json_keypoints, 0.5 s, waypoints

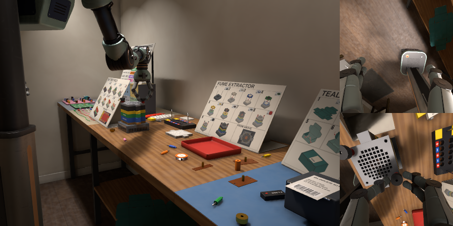R 570 -283 179, 0 0 -100, 44 -90 0, 26, tips 0 -22 146, 12 21 146, -12 21 146. L 367 309 222, 0 0 -100, 0 -100 0, 126, tips 0 75 145, 12 -74 147, -12 -74 147. Base. Camera -797 -615 350, 97 13 -18, 14 -99 0
{"right": {"points": [570.4, -282.9, 299.4, 559.8, -262.3, 179.4, 580.4, -304.0, 179.4], "thumb": [0.0, -22.4, 145.7], "index": [11.5, 21.2, 146.2], "middle": [-11.5, 21.1, 146.3]}, "left": {"points": [367.2, 308.7, 341.7, 367.0, 235.6, 221.7, 367.0, 381.7, 221.6], "thumb": [0.0, 75.1, 145.4], "index": [11.5, -74.1, 146.5], "middle": [-11.5, -74.1, 146.5]}, "base": [0.0, 0.0, 0.000]}

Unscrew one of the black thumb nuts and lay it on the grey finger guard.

{"right": {"points": [571.8, -282.9, 299.4, 586.9, -265.4, 179.5, 557.3, -300.4, 179.4], "thumb": [0.0, -22.3, 145.7], "index": [11.5, 20.8, 146.1], "middle": [-11.5, 20.6, 146.2]}, "left": {"points": [366.6, 308.3, 341.5, 366.4, 235.1, 221.6, 366.4, 381.2, 221.4]}, "base": [0.0, -0.1, 0.000]}
